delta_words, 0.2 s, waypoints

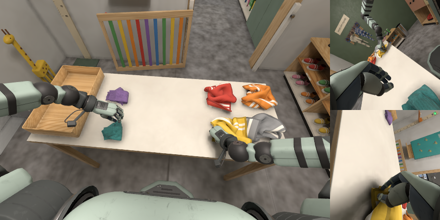R 238 663 261, 26 94 22, -51 -6 86, 3, tips 10 29 103, 13 52 105, 5 37 61, -8 34 55. L -206 560 296, 18 98 1, -98 18 2, 6, tips 13 -30 104, 18 -48 105, 3 -49 106, -11 -49 102. Base. Head 5 58. Camera 687, 0 85 53, 100 0 0

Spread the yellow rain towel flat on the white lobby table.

R left 3 up 8 near 2 open 9t502493501i499504500m500500500r500500500 L right 0 open 1t500500500i500499500m500499499r500500500 B500500500
